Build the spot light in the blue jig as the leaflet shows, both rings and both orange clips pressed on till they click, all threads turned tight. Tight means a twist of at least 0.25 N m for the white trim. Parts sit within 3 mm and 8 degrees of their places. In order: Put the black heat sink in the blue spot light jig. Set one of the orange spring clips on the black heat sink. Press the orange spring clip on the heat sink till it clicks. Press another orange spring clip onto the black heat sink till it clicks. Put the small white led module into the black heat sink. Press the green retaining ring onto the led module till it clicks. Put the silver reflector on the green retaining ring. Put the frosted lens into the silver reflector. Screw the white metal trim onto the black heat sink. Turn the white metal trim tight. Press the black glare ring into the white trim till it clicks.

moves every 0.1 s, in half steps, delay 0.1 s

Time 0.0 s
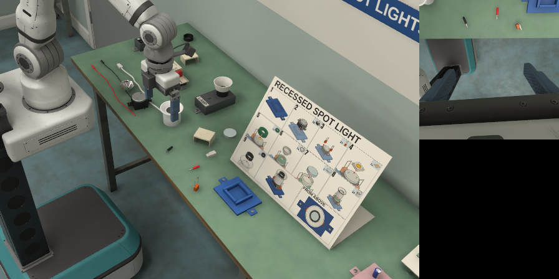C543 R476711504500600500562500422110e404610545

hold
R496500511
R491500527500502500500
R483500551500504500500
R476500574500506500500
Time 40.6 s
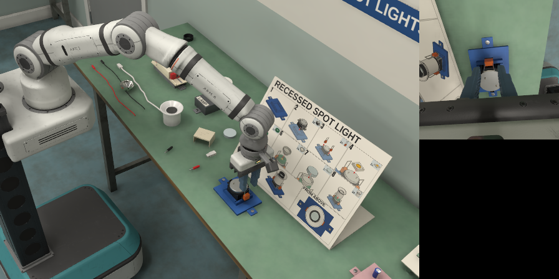C543 R537756475500600500416500445027e460662516

R500500500500500500480
hold
R500500500
hold
hold
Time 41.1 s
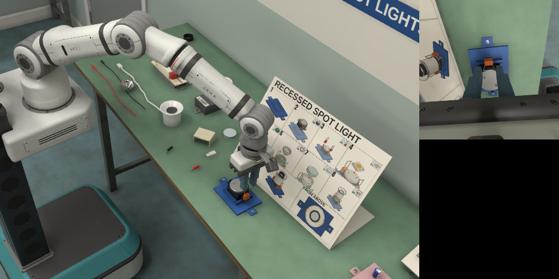C543 R537756475500600500416500445013e460662516

hold
hold
R500506500
R500512500
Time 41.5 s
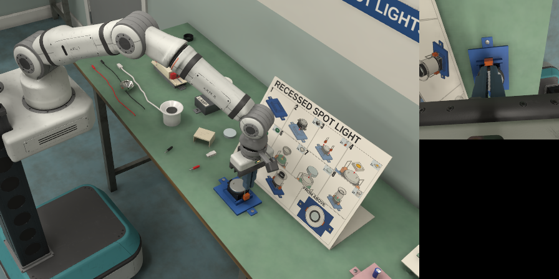C543 R537756475500600500416500445004e460663516

R500516500
R500518500
R500522500
R499528502
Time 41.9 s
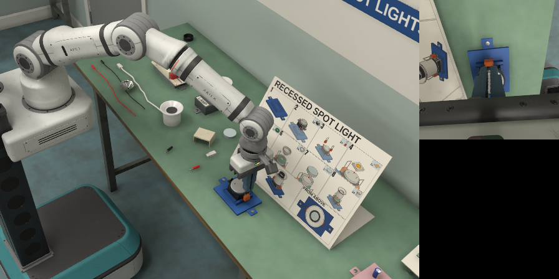C543 R537758475501600500416500445004e461663516

R499528504
hold
hold
R496518507
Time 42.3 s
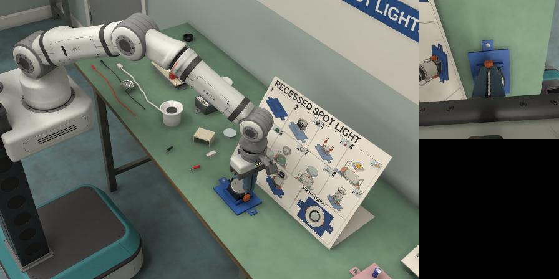C543 R537758475501600499416500445004e461664516

R496508507
R496498505
R499492504502500501523
R499492502502500501500
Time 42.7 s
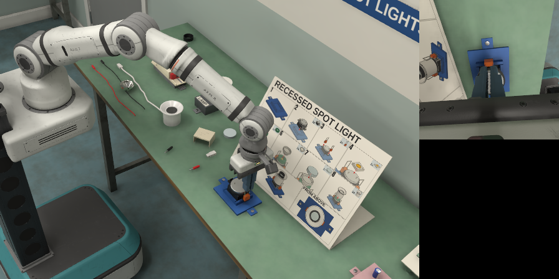C543 R537758475500600500416500445004e460663516

hold
hold
hold
R500498500
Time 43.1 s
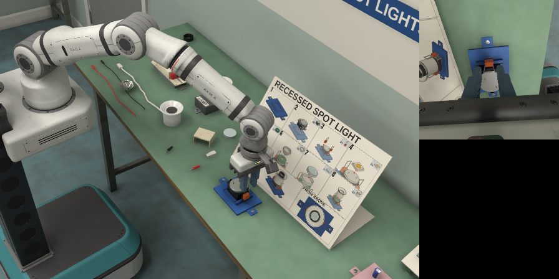C543 R537757475500600500416500445027e460663516

hold
hold
R499516502
R499532502
R499540502
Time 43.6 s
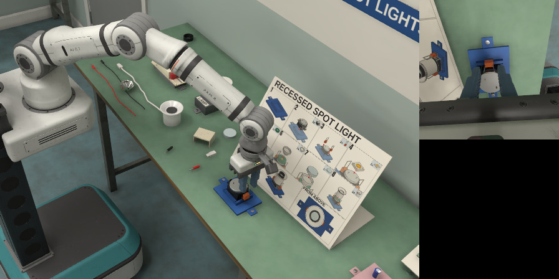C543 R537760476500600500416500445027e461664516

R499538502
R499536502
R500530500
R500516500
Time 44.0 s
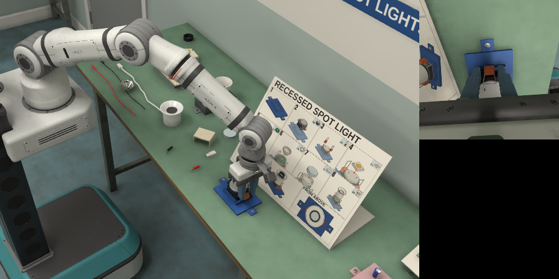C543 R537767476500600500416500445027e462667515

hold
hold
R500500500500500500473
hold
hold
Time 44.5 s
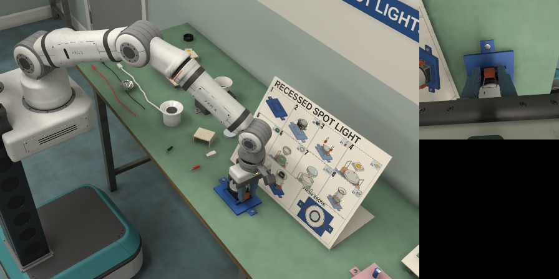C543 R537768476500600500416500445024e462668515

hold
hold
hold
R497506503
R496512505
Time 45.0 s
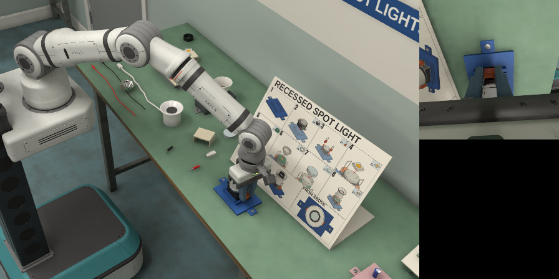C543 R537768476500600500416500445018e462668515

R496520507
R492526510
R492528510
hold
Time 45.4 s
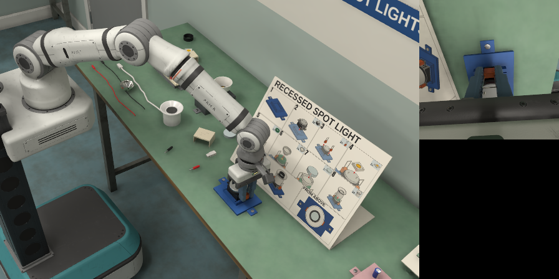C543 R536768476501600499416501445018e462667516

hold
R491536514
R488544517
hold
hold
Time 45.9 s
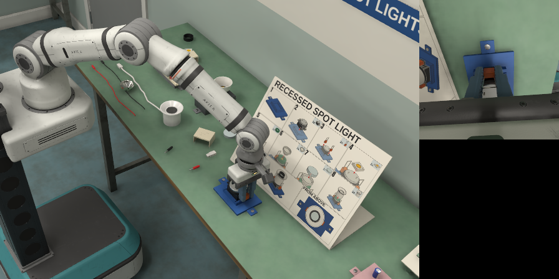C543 R536768476502600499416501445018e462667516

R488548517
R488550517
hold
hold
R491536514
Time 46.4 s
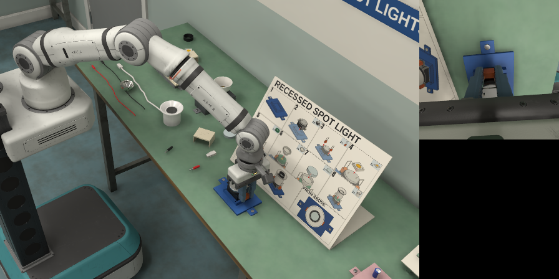C543 R536769476502600498417501445018e462667516

R494526511
R498512506
R499502502503502503500
R499494502
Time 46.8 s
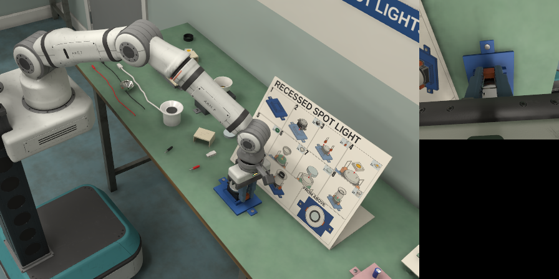C543 R536769476500600500416500445018e462668515

R500488500
R500488500
hold
hold
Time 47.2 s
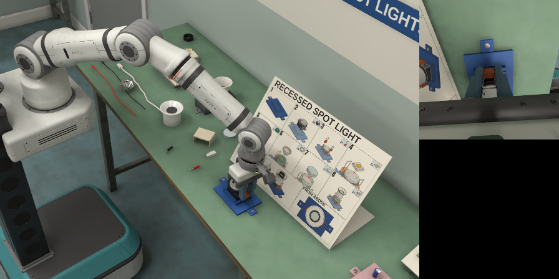C543 R536767476500600500416500446018e462667515

hold
R500506500
R500514500500500500510
hold
hold
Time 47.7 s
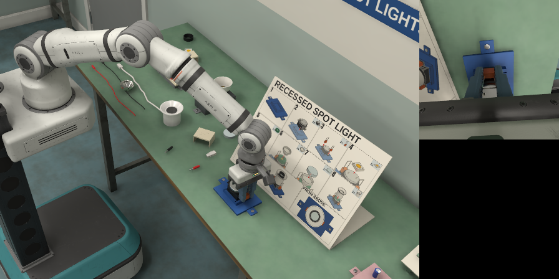C543 R536769476500600500416500446018e462668515

hold
R500502500
hold
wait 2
R500482500
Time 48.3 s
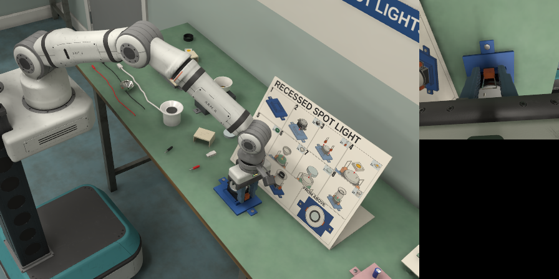C543 R536769476500600500416500446028e463668515

R500460500500500500505
R499432502
R493418508
R470422534501502498500
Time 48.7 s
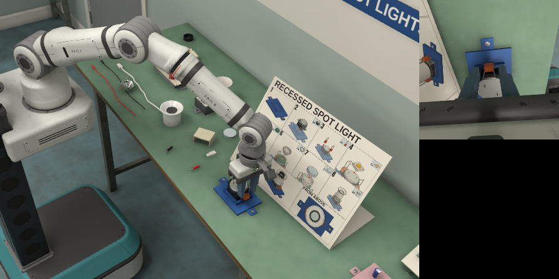C543 R536761476500600500416500446033e461664516

R445442564
R428466586501504496500
R423488595502506494500
R427500602504508493500
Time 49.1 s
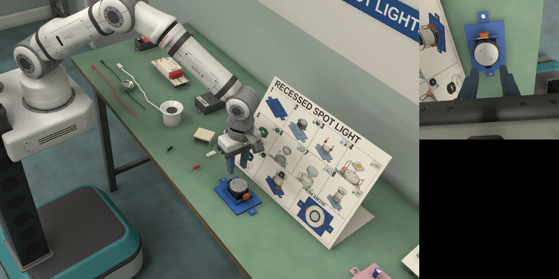C543 R525749490503600501415503448033e449640526

R437500610505510491500
R459500617503510490500
R485500622503510490500
R515500623503510490500
